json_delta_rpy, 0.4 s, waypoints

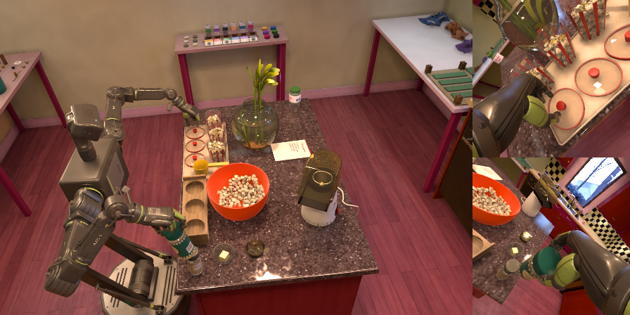R 407 -361 1251, 21 0 -98, 95 25 20, 56, tips 15 10 124, 24 82 126, 6 82 125, -10 43 56, -22 41 51. L 358 600 987, 0 1 -100, -99 17 0, 21, tips 15 -21 124, 15 -72 125, 6 -43 75, -10 -40 66, -21 -39 59. Base. Camera 699 -1150 2267, -5 75 -66, 100 0 -7

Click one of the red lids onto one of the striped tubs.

{"right": {"position": {"x": 0.2, "y": 0.2, "z": 0.3}, "grip": 0.42, "thumb": {"thumb_x": 2.0, "thumb_y": 33.1, "thumb_z": -7.0}, "index": {"index_x": -1.6, "index_y": -16.0, "index_z": -2.0}, "middle": {"middle_x": 0.1, "middle_y": -17.5, "middle_z": -4.3}, "ring": {"ring_x": -0.9, "ring_y": -0.2, "ring_z": 0.1}, "little": {"little_x": 0.4, "little_y": -0.2, "little_z": 0.3}}, "left": {"position": {"x": 1.3, "y": 0.6, "z": -40.8}, "rotation": {"roll": 0.0, "pitch": -0.1, "yaw": 0.0}, "thumb": {"thumb_x": 0.1, "thumb_y": 0.0, "thumb_z": 0.0}, "index": {"index_x": -0.1, "index_y": -0.1, "index_z": 0.0}, "middle": {"middle_x": -0.1, "middle_y": 0.1, "middle_z": 0.0}, "ring": {"ring_x": 0.0, "ring_y": 0.0, "ring_z": 0.2}, "little": {"little_x": 0.1, "little_y": 0.3, "little_z": -0.2}}, "base": {"forward": 0.0, "left": 0.1, "turn_left": 0.0}}
